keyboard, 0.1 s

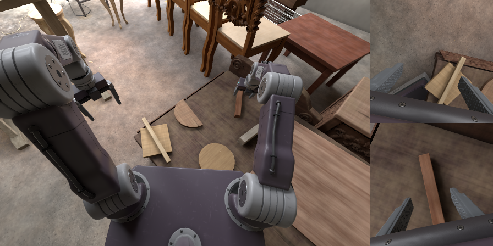R 332 697 607, 8 94 33, 97 0 -25, 75. L -326 526 383, 0 100 0, 74 0 67, 110. Camera 1165, 0 86 51, 100 0 0

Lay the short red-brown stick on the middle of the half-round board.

R> f9 w1
